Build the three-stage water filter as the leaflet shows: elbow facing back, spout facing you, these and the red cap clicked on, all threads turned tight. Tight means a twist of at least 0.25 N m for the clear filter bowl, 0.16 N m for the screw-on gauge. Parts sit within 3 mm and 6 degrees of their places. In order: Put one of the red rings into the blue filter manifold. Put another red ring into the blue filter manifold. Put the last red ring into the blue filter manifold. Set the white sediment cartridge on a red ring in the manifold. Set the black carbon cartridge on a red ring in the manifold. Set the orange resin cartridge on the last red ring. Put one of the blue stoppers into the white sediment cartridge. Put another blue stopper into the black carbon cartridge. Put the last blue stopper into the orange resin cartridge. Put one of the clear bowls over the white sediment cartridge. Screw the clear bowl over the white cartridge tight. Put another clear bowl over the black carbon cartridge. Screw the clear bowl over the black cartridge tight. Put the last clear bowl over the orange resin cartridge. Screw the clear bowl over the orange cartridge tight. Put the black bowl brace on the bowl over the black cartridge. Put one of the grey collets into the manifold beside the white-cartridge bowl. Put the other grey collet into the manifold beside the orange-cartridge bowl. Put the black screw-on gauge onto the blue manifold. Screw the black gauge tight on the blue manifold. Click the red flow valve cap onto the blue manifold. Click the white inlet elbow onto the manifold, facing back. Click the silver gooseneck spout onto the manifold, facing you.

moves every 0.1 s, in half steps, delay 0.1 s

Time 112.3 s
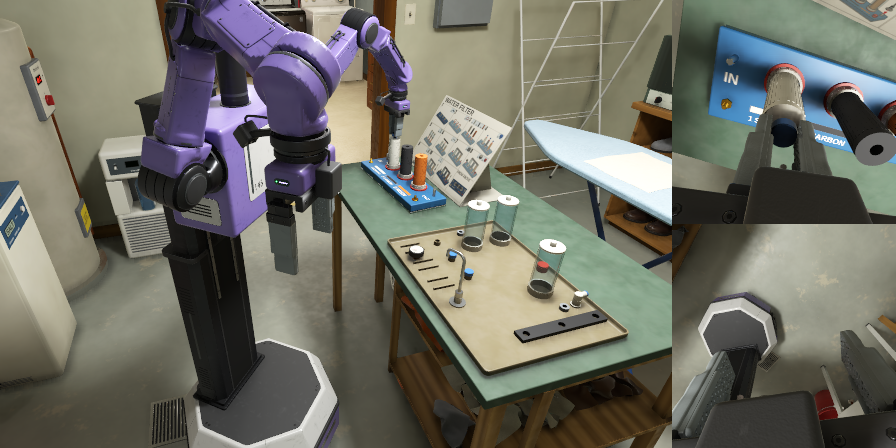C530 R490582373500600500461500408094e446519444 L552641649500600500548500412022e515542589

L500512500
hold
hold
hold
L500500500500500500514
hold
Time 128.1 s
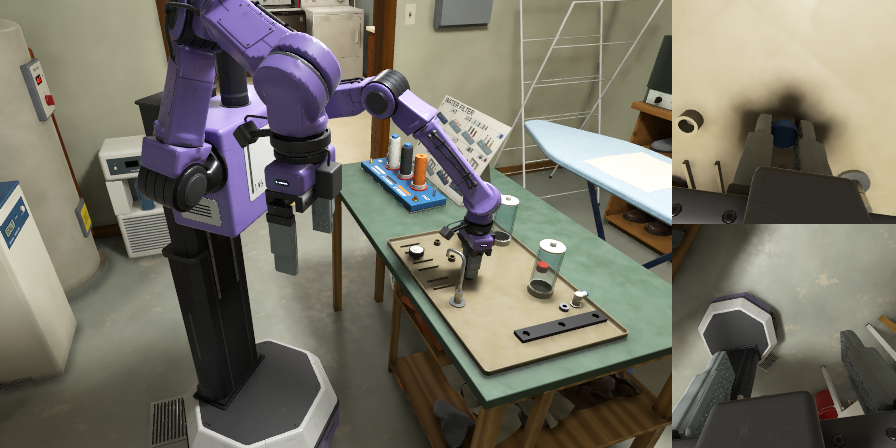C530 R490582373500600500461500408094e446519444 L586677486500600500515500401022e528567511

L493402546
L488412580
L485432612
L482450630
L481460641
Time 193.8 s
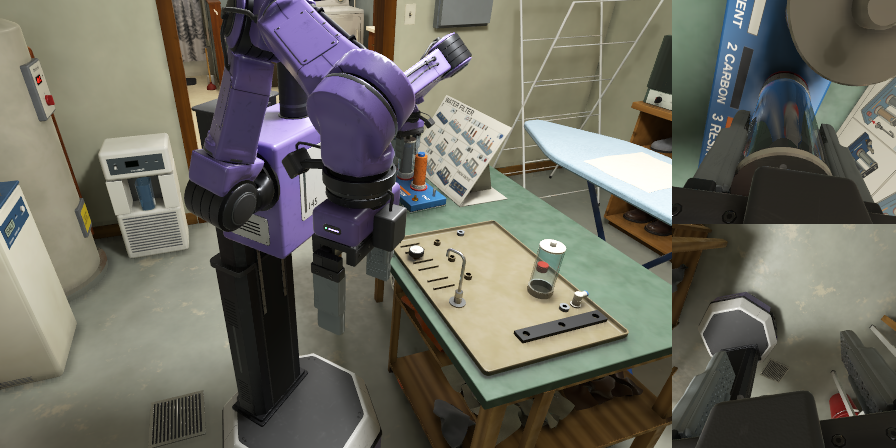C530 R506582348500600500448500415094e473519425 L561653627500600500591500541058e572555556

L500500500500652500500
L500500500500652500500
L500500500500652500500
L500500500498652500500e488486509
L500500500500652500500
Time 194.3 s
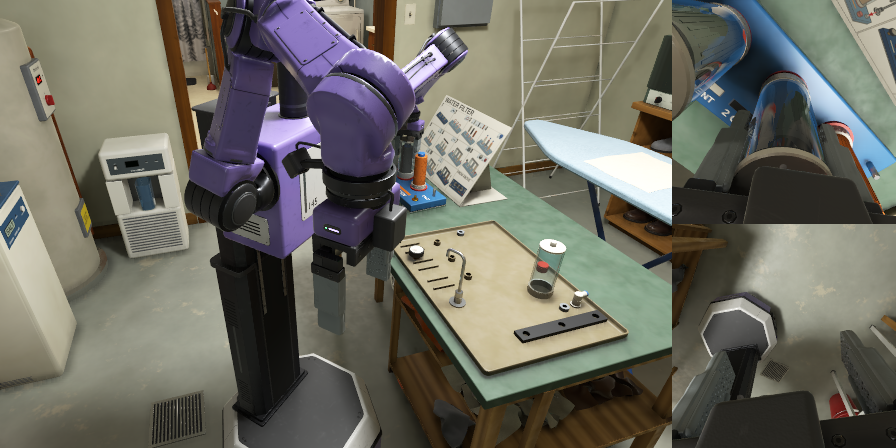C530 R506582348500600500448500415094e473519425 L561653627500600500571500429058e569551558

L500500500500652500500
L500500500500652500500e482484510
L500500500498652500500
L500500500498652500500
L500500500498652500500e478482513
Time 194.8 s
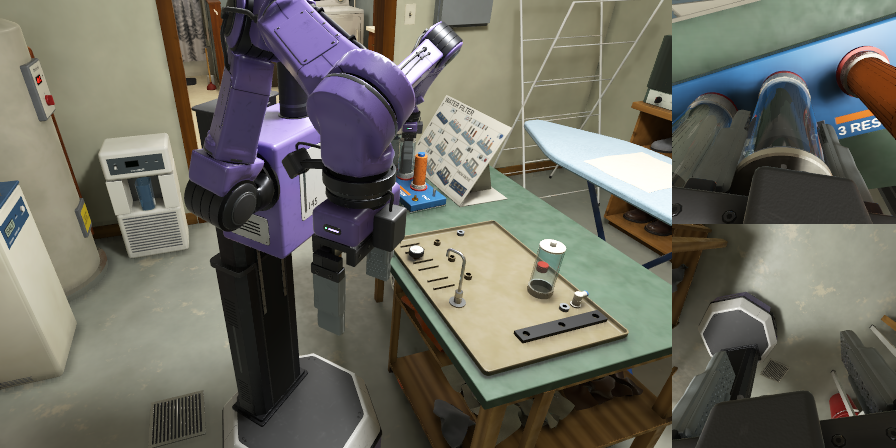C530 R506582348500600500448500415094e473519425 L561653627500600500480500402058e566548560

L500500500498652500500
L500500500498652500500
L500500500498644500500e472482514
L500500500498604500500
L500500500500558500500
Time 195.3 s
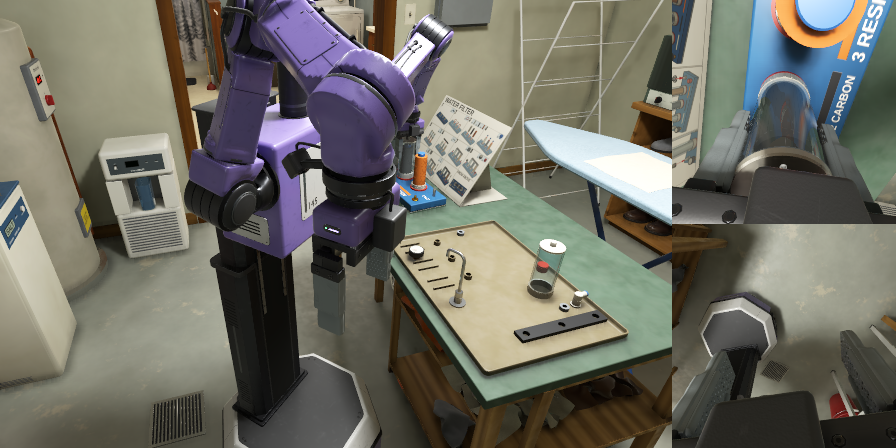C530 R506582348500600500448500415094e473519425 L561653627500600500403500477058e560544563

hold
hold
hold
hold
L500498500500496500510
L500498500500486500500
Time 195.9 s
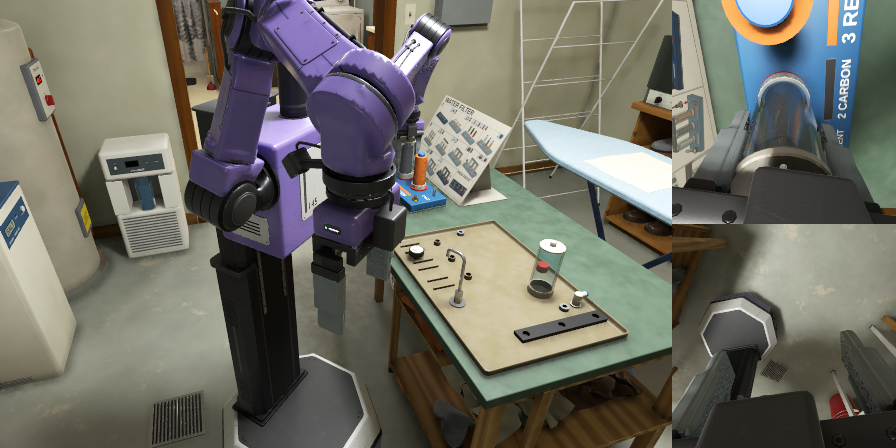C530 R506582348500600500448500415094e473519425 L561653627500600500401500487058e559544564

L500500500500448500500
L500500498500404500500e524514489
L500500498500370500500
L500500500500356500500
L500500500500352500500e526522486
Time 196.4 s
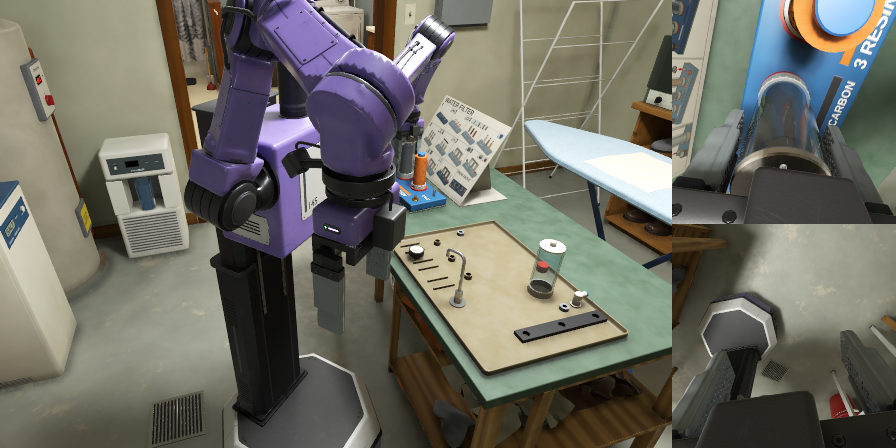C530 R506582348500600500448500415094e473519425 L561653627500600500423500437068e563546562

L500500500500352500500
L500500500500350500500
L500500500500350500500e522520489
L500500500500350500500
L500500500500352500500
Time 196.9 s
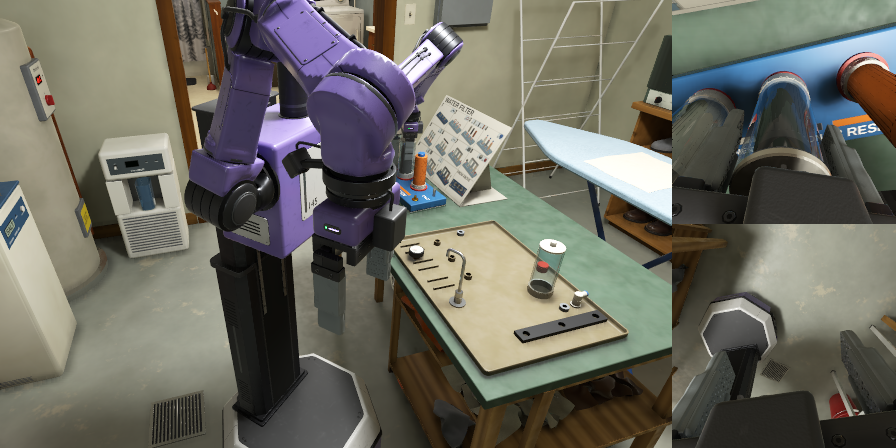C530 R506582348500600500448500415094e473519425 L561653627500600500508500400068e567549559

L500500500500352500500e516518490
L498500500500350500500
L500500500500350500500
L500500500500350500500
L500500500500352500500e513514493
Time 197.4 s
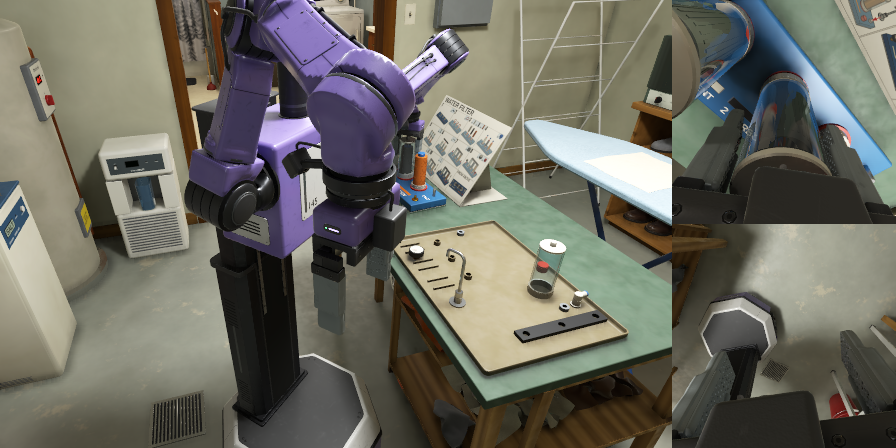C530 R506582348500600500448500415094e473519425 L561653627500600500592500460068e571553558

L500500500500350500500
L500500500500350500500
L500500500500350500500
L500498500500352500500e509512494
L500498500500352500500
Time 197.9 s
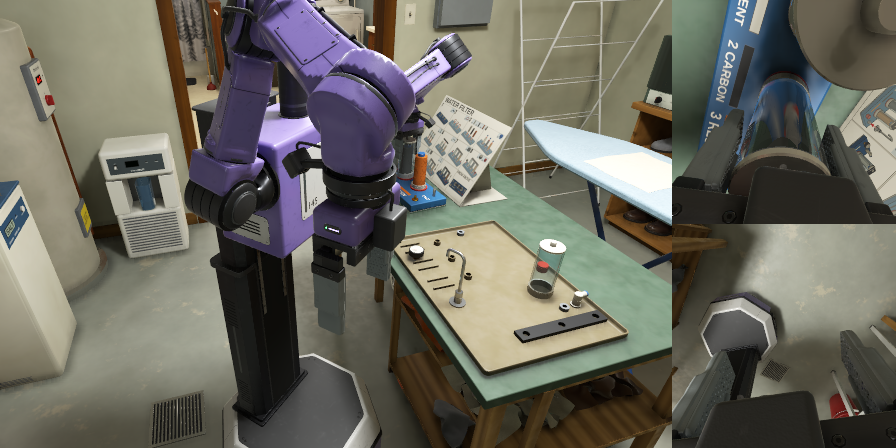C530 R506582348500600500448500415094e473519425 L561653627500600499578501562068e572555557

L500498500502350500500
L500500500500350500500
L500500500500350500500e507510494
L500500500500358500500
L500500500500398502500
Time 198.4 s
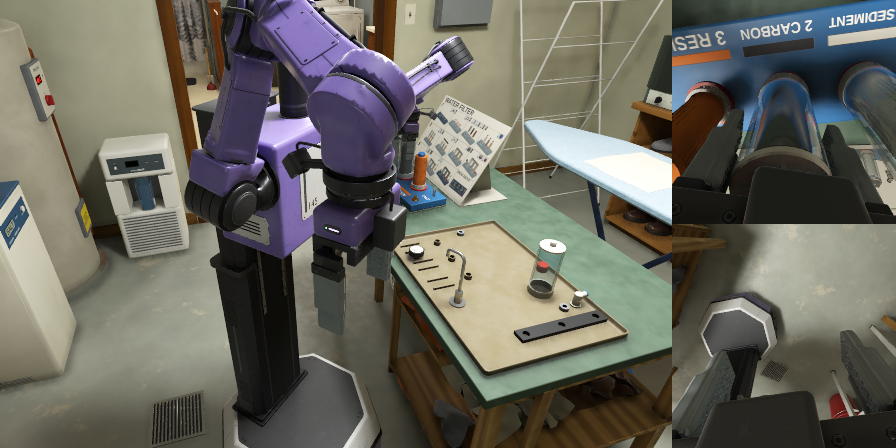C530 R506582348500600500448500415094e473519425 L561653627500600499472501596068e574557556

hold
L500500500500480500500
hold
hold
hold
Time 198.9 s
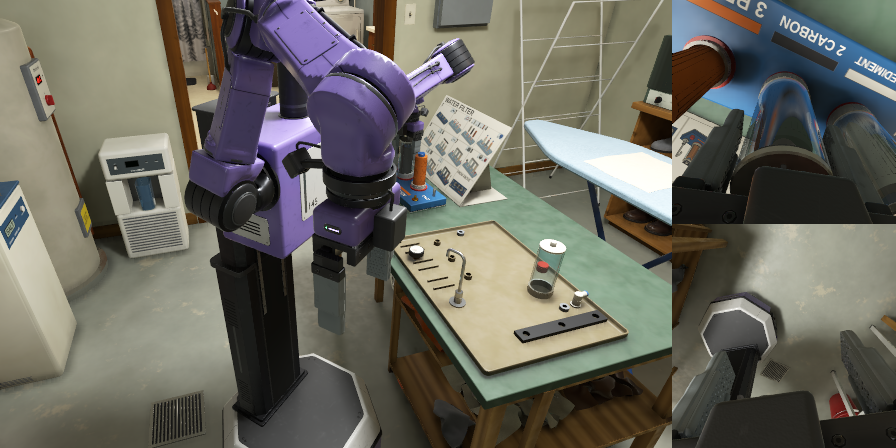C530 R506582348500600500448500415094e473519425 L561653627500600499441500581068e574558555

L500500498500504500487
L500500498500512500500
L500500500500550500500
L500500500500594500500e500498500
L500500500500626500500
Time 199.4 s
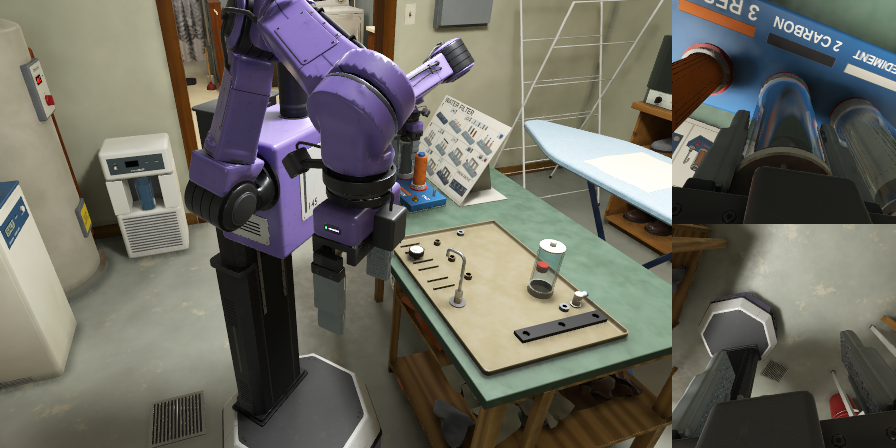C530 R506582348500600500448500415094e473519425 L561653627500600499461501592058e574557555

L500500500500640500500
L500500500500642500500e495492503
L500500500500644500500
L500500500500644500500e495494503
L500500500500644500500
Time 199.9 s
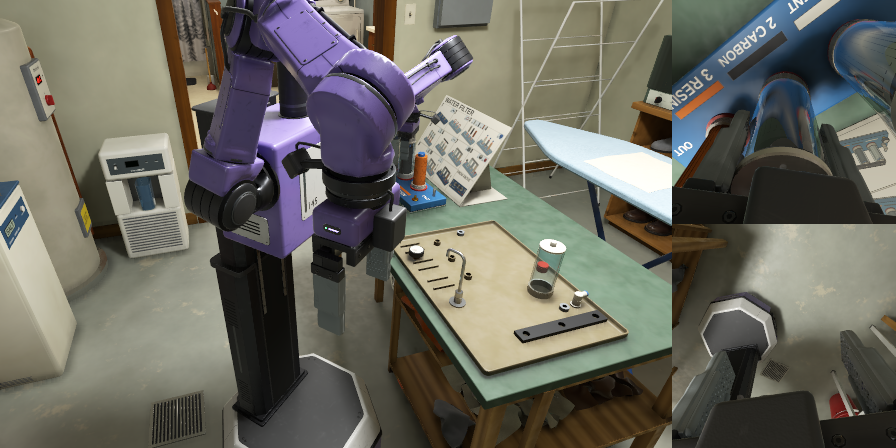C530 R506582348500600500448500415094e473519425 L561653627500600500558500581058e573556556

L500500500500644500500
L500500500500644500500e493492506
L500500500500646500500
L500500500500646500500
L500500500498644500500e491490506
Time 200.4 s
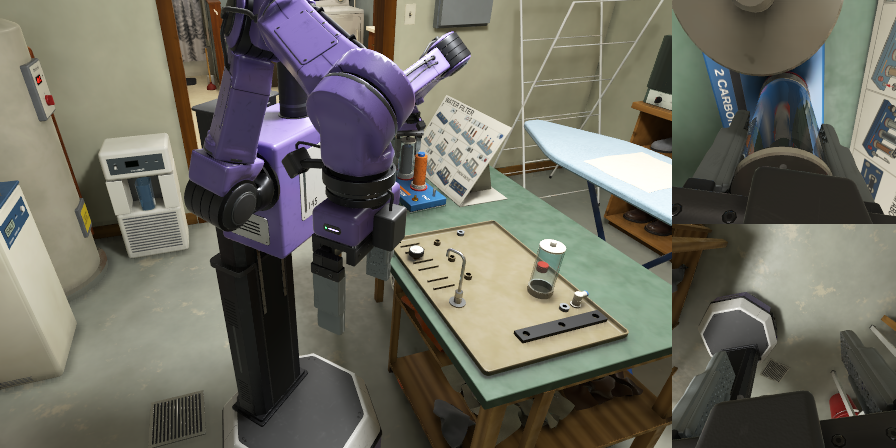C530 R506582348500600500448500415094e473519425 L561654627500600500600500501058e572554557

L500500500498644500500
L500500500498644500500
L500500500498644500500e488488509
L500500500498644500500
L500500500498644500500
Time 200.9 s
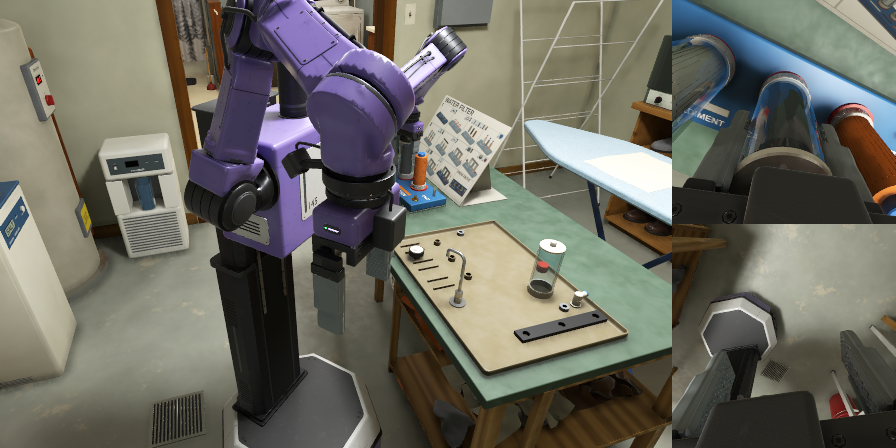C530 R506582348500600500448500415094e473519425 L561654627500600500551500414058e569551558

L500500498498646500500e484486510
L500500498498642500500
L500500498498618500500
L500500498498592500500
L500500498498564500500
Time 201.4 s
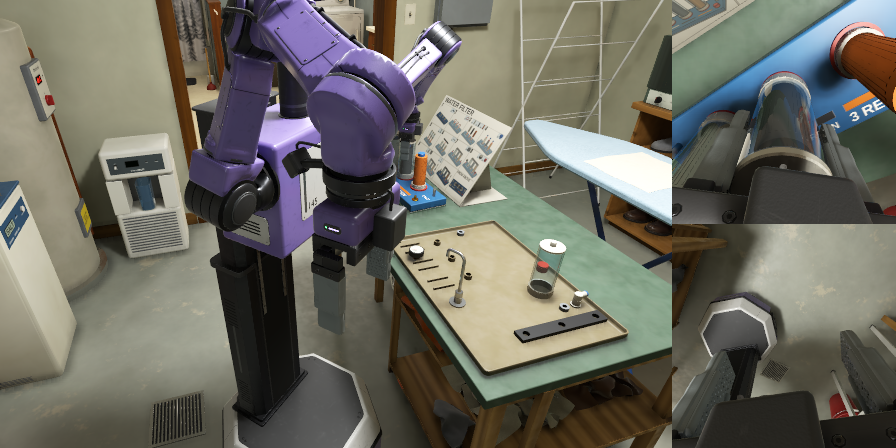C530 R506582348500600500448500415094e473519425 L561654627500600500458500409058e566548560

L500500498498546500500e496498503
L500500500500530500500
L500498500500520500500
hold
hold
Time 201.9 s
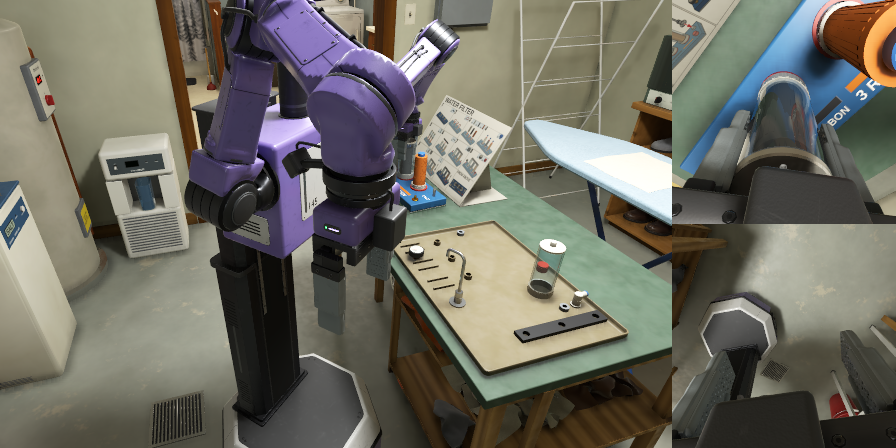C530 R506582348500600500448500415094e473519425 L561654627500600500436500423058e565547561

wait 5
L498496500
hold
hold
L498498500500512500500
L498498500500526500500
